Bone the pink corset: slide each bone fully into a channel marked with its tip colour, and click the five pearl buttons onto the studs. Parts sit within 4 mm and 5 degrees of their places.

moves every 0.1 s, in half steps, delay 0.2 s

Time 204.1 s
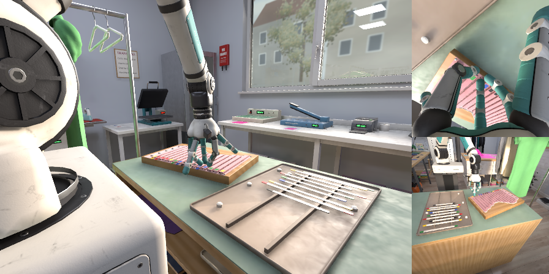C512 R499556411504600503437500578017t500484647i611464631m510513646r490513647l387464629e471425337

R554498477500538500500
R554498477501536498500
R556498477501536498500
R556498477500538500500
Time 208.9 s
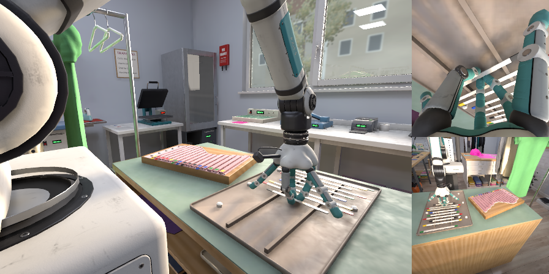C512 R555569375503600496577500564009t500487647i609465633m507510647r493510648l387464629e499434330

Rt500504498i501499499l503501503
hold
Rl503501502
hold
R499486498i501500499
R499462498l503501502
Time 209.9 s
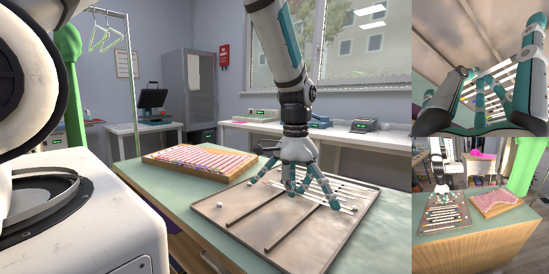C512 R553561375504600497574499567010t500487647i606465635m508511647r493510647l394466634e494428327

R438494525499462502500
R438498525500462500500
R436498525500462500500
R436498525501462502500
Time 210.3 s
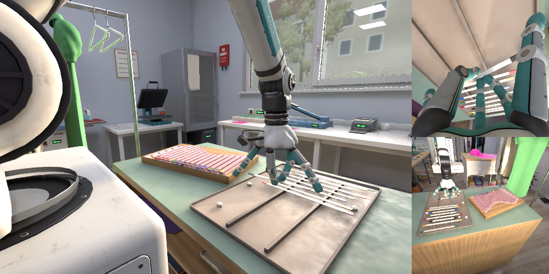C512 R541558381504600497555500584010t500487647i606465635m508511647r493510647l394466635e487425327

R436498525501462502500
R438498523500464500500
R436498525500464500500
R436498525501462502500
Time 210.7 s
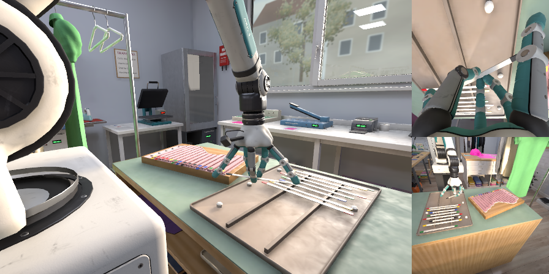C512 R527557387505600499529500596010t500487647i606465635m508511647r493510647l394466635e480423329

R436498525501462502500
R436498525499462502500
R436498525500462500500r501497498
R438498525502462501500
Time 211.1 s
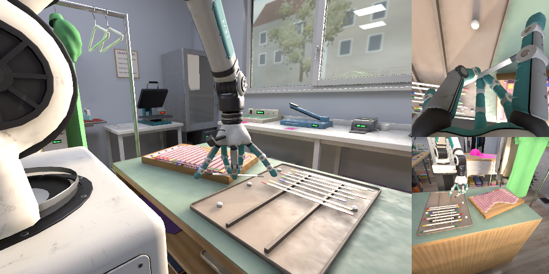C512 R513558392504600500502500600010t500487647i606465635m508511647r493510647l394466635e475422330

R438498525501462502500
R436498525499462502500
R436498525500462500500
R436498523500464500500
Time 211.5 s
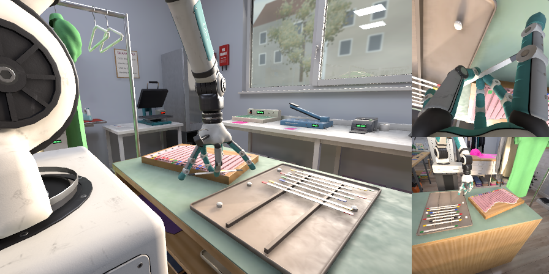C512 R500557398504600501474500597010t500487647i606465635m508511647r493510647l394466635e469421332

R436498523499464502500
R438498525501462502500
R438498525501462502500
R438498525500462500500
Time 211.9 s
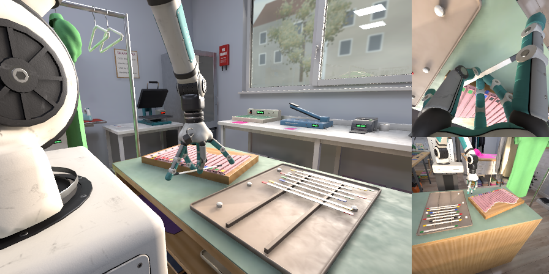C512 R486558404504600501448501586010t500487647i606465635m508511647r493510647l394466635e464422335

R438502525500464500500
R440508524499464502500
R450512518499470502500
R464510511502478501500
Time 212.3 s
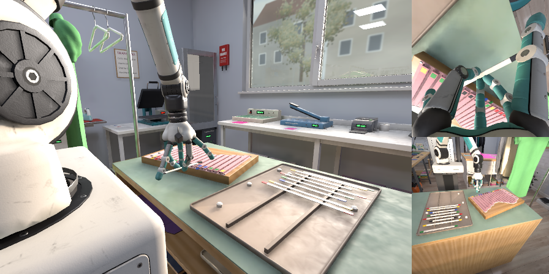C512 R473558410503600502427501568010t500487647i606465635m508511647r493510647l394466635e459423338

R478506507502486501500
R489502501
R496500501
hold
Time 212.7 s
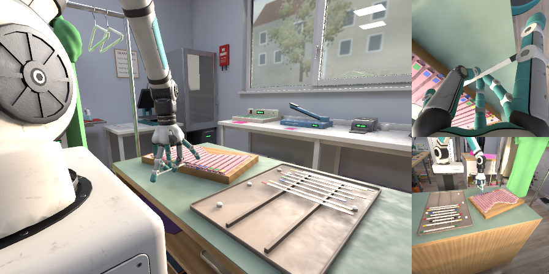C512 R466560413502600503418500557010t500487647i606465635m508511647r493510647l394466635e457425340

hold
hold
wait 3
Rt500504498m500498500r501497499
hold
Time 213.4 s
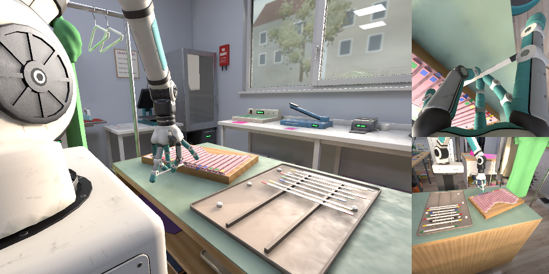C512 R465561413502600503418500557010t500487647i606465635m508511647r493510647l394466635e457425340

hold
R501504498500498500500
R502510501500496500500
R502516501
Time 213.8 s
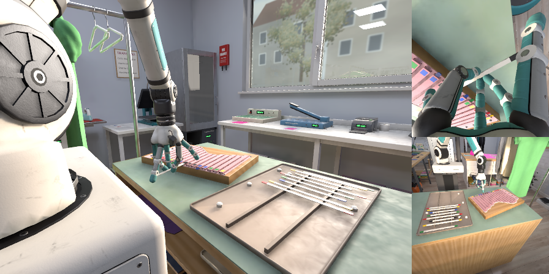C512 R465561413502600503417500556010t500488647i606465635m508511647r492510647l394466635e457425341

R502516499
R501512498
R499508498
R499504498
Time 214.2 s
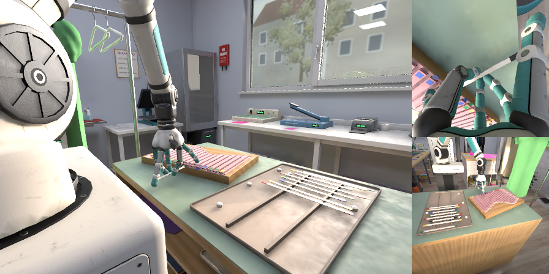C512 R466565414502600503417500555010t500488647i606465635m508511647r492510647l394466635e457427343

hold
hold
Rm499498498
hold
hold
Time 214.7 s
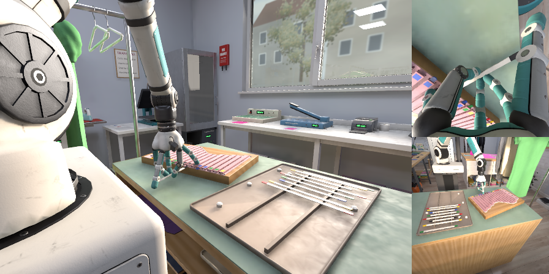C512 R466565414502600503417500555010t500488647i606465635m508511647r492510647l394466635e457427343

R501496498500498500500
R500496500
R503496505
R508496510
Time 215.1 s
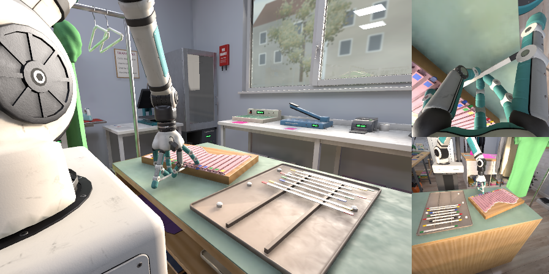C512 R466565414502600503416500555010t500488647i606465635m508511647r492510647l394466635e457427343

R516496519502500501500
R520496526502500499500
R524496533
R524496535502500499500
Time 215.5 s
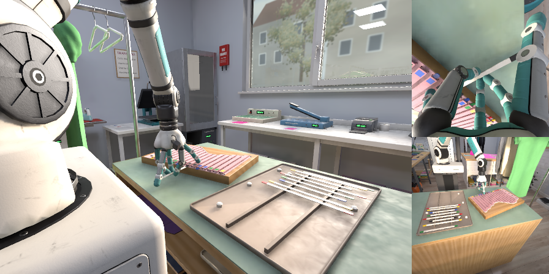C512 R468565417502600503416500555010t500488647i606465635m508511647r492510647l394466635e459429345

R523498531
R519498523
R511498513
R505498505
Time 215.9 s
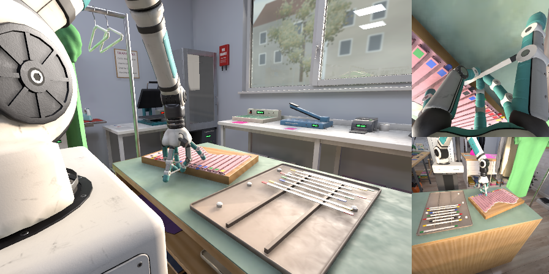C512 R473565425503600504416500555010t500488647i607465635m508511647r492510647l394466635e461432349

hold
R500496500
hold
hold
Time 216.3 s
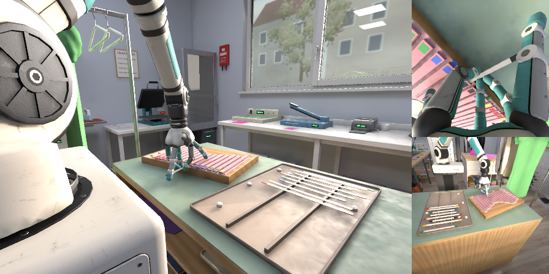C512 R474565426503600504416500555010t500488647i607465635m508511647r492510647l394466635e461433349

hold
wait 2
Rt500502499i501500499m500499500r501499500
Rt500499500i501500500m500499500r500499500
Rm500501500r500501500
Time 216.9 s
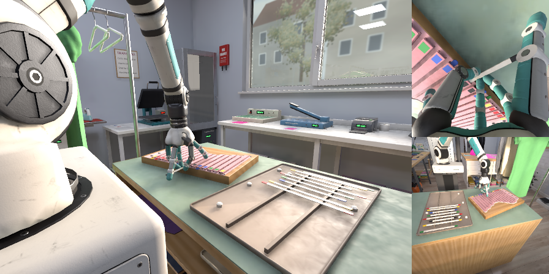C512 R474564426503600504416500555010t500488647i606465635m508511647r492510648l394466635e461433349

Rt500499500i501500499m501501500r499501500
Rt500499500
Rm501501500r499501500
Rt500497500m502502500r498503500
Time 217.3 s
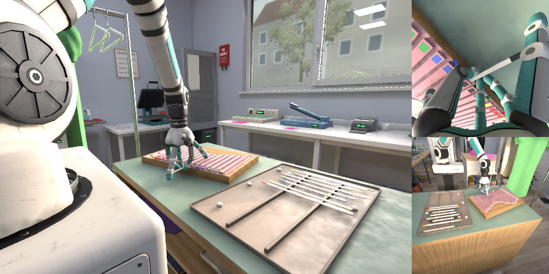C512 R474564426503600504416500555013t500486648i607466635m509512647r492511648l394466635e461433349

Rm501501500
Rr498502500
hold
R496492491r498501500
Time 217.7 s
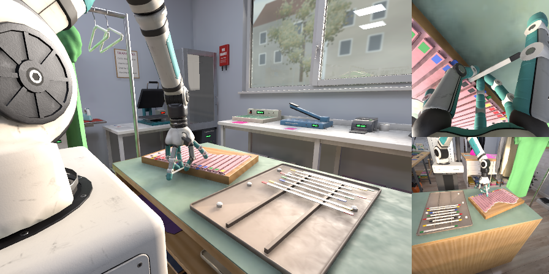C512 R474564426503600504416500555017t500483648i607466635m510513647r491513647l394466635e461433349

R489482479
R478480459i502499499r499501500l498499498
R470486439i504498497l495498496
R465494427500502500500t500501499i504498496r501500499l495498496
R465498421i503499497r501499499l496499497
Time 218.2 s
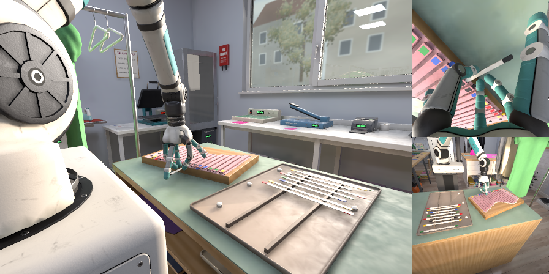C512 R471562421503600504416500555018t500483648i608465633m510513647r489514647l394466634e459427343

R467500427500502500500i503499497l497499498
R473500437500502500500
R480508458
R489520479
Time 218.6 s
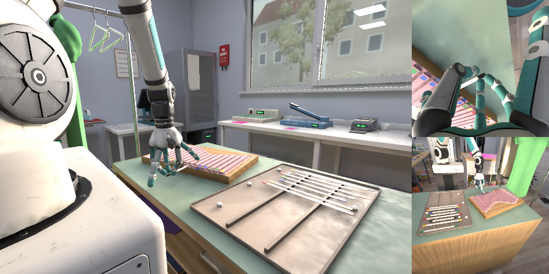C512 R464562406503600505417500556017t500484647i612464630m510513647r490514646l388464630e456421335

R505520503
R522510528
R538500551l500500499
R548496568
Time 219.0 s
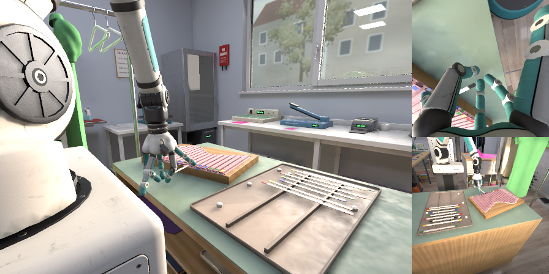C512 R463565403503600504417500556017t500484647i612463629m510513647r490513646l388464630e456423338

R551496573
R547496566
R537496549l498499498
R523496531l498499498
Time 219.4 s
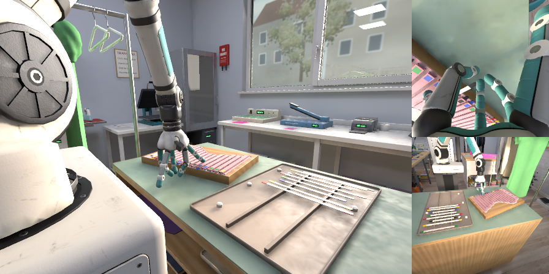C512 R473565418503600504417500556017t500484647i612463629m510513647r490513646l391465633e461429346

R512498516
R505498505l496499496
hold
Rr498500501
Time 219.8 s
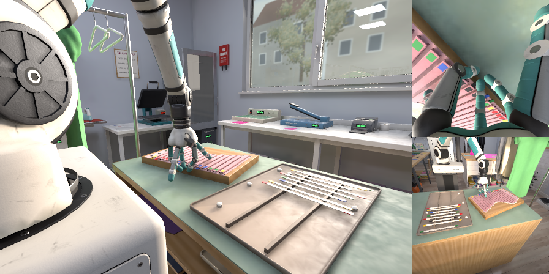C512 R477565424503600504417500556016t500484647i612463629m510513647r492513646l392465633e463432348

hold
R497486495r497500501
R493466488r496500501
R503456482500508500500r498500501
R526456480500520500500r500501500
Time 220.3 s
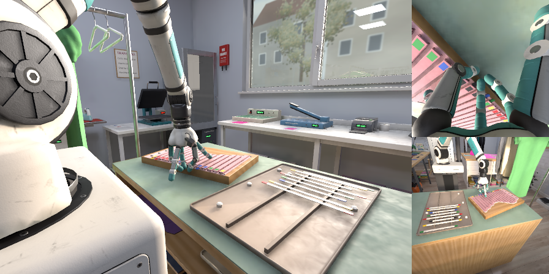C512 R477563424503600504417500556016t500484647i612463629m510513647r491513646l391465633e462430346

R547470479500528500500r501500500
R559486478500534500500
R564496477500538500500
R564498477500538500500
